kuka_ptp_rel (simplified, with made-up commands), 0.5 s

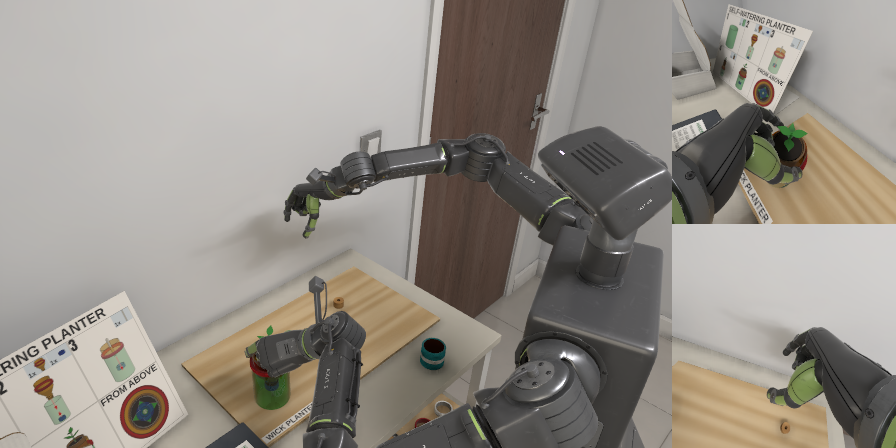R joints 103 34 -99 83 -118 62 -94, 666 -157 291, 22 25 -94, 91 -39 11, 39, tips 15 9 124, 15 84 126, 6 43 74, -10 40 66, -21 39 60. L joints 56 35 -69 110 13 -82 131, 574 106 157, 50 -46 -73, -67 -75 1, 48, tips 15 -5 125, 15 -91 126, 6 -44 67, -10 -41 59, -22 -41 54. Torso joints 458. Base. Camera 58 805 982, 40 -76 -52, -88 -47 1

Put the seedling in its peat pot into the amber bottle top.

R: PTP_REL {A1 0.02, A2 0.02, A3 0.00, A4 0.06, A5 -0.02, A6 0.03, A7 0.04}
R: GRIP(39.6)
L: PTP_REL {A1 -0.23, A2 2.34, A3 0.89, A4 3.48, A5 0.93, A6 -1.30, A7 -0.13}
L: GRIP(61.4)
L: SET_thumb({thumb_x 0.0, thumb_y 8.3, thumb_z 0.1})
L: SET_index({index_x -0.1, index_y -5.4, index_z 0.0})
L: SET_middle({middle_x 0.0, middle_y 0.2, middle_z 3.7})
L: SET_ring({ring_x 0.1, ring_y -0.6, ring_z 5.4})
L: SET_little({little_x 0.3, little_y 1.7, little_z 4.1})
